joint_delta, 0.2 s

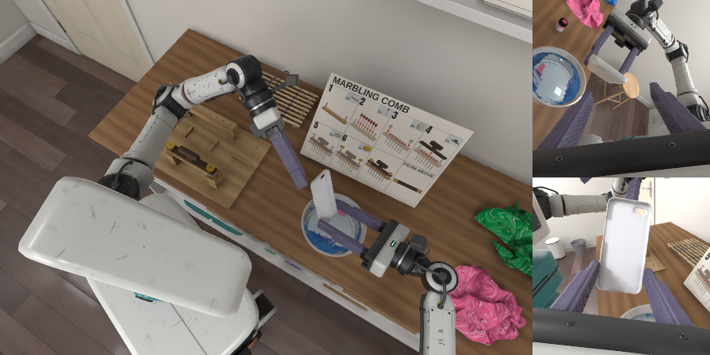R joints 83 63 -83 101 -20 65 -64, 409 -96 249, -18 95 -25, 95 11 -28, 69. L joints 74 38 -40 107 -62 78 -138, 387 7 339, -11 -86 -50, -45 -41 80, 88. Torso joints 297. Base. Camera 145 -154 993, 26 29 -92, 75 -66 0

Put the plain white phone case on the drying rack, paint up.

R431515510520643480443497 L555440481468467562371500 B500500500
